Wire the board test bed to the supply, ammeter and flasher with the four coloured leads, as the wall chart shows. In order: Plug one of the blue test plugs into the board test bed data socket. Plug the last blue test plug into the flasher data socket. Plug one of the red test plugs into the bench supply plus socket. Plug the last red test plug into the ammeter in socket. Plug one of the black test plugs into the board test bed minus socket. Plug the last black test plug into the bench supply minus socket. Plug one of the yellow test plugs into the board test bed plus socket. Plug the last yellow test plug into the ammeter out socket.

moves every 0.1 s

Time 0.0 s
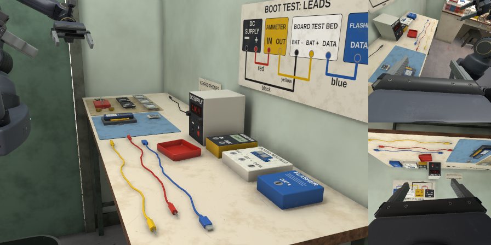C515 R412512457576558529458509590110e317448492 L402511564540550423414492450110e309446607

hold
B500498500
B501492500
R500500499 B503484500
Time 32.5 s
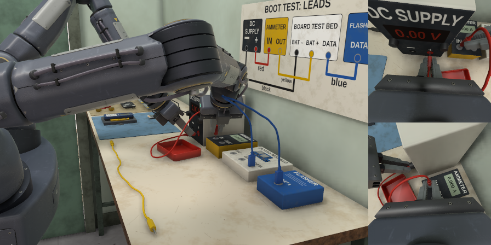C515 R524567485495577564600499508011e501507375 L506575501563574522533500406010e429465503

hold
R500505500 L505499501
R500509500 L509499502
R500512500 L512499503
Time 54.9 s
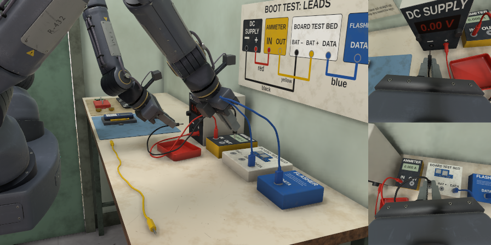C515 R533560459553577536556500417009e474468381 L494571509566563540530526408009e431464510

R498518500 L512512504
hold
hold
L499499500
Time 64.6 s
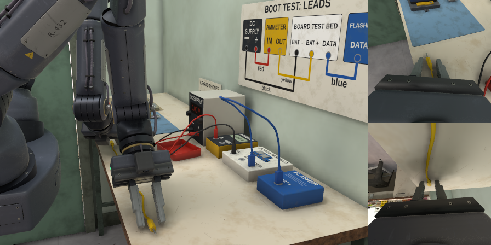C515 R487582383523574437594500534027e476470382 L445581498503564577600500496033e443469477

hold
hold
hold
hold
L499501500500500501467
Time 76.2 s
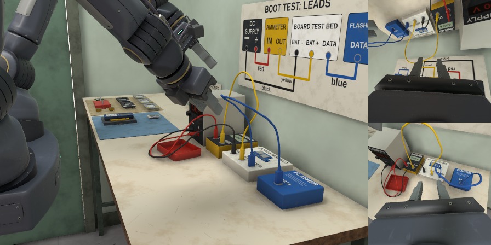C515 R515538430554565553570500429036e439449362 L521518473570570489511505599036e412451507

R477474473501500499505 L491465501500498491506
R476486467 L473488506504495494500
R483501469499500500504 L462514508505494498503
R496512477 L461532506504496503500
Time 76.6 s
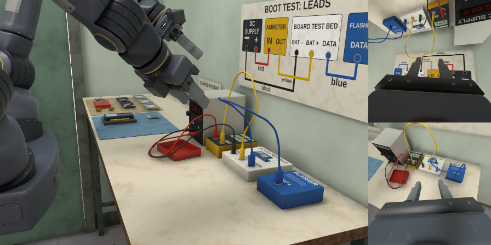C515 R507534418554565553570500429045e421446360 L510516475575566496505500600045e400446504

R509519487499500501500 L465542502502499508500
R518523494498500502500 L469546499501502511500
R520523498498501501505 L472544497499503510505
R516518500 L478536497499503507500
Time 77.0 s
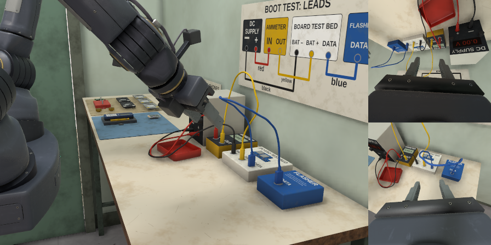C515 R514544415553567552570500428050e432447361 L498534475566575495508500600050e399446504

R510512500499500500500 L484524497499502504500
R504505500 L492511498
L497502500
hold
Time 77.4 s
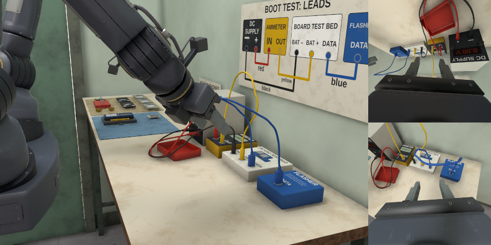C515 R516546415553567552570500429050e437449361 L495539474564577493509501600050e401446503

hold
hold
hold
hold
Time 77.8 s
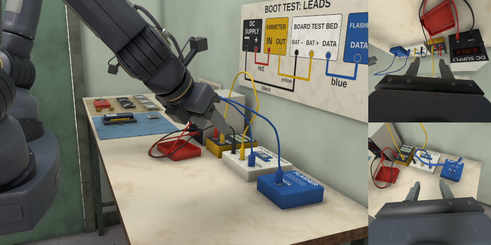C515 R516546415553567552570500429050e437449361 L495539474564577494509501600050e401446503

hold
hold
hold
hold
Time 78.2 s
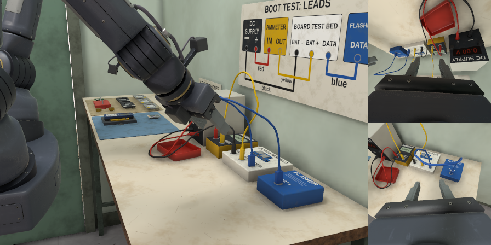C515 R516546415553567552570500429050e437449361 L495539474564577494509501600050e401446503

done
